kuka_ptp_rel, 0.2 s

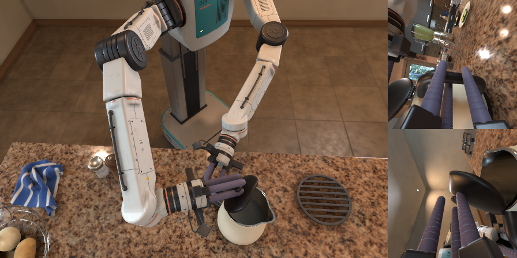R joints 126 43 -6 58 101 -110 -40, 724 -468 280, 45 89 -5, 63 -36 -69, 29. L joints 76 -23 82 47 -25 6 46, 642 -506 127, 40 -90 -16, -53 -8 -85, 37. Torso joints 783. Camera 840 -680 896, -44 32 -84, 65 76 -5

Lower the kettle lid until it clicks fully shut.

R: PTP_REL {A1 1.31, A2 -1.98, A3 -2.27, A4 0.87, A5 -1.73, A6 3.89, A7 5.02}
R: GRIP(22.7)
L: PTP_REL {A1 0.06, A2 -0.03, A3 -0.06, A4 0.02, A5 0.04, A6 0.05, A7 0.01}
L: GRIP(15.3)
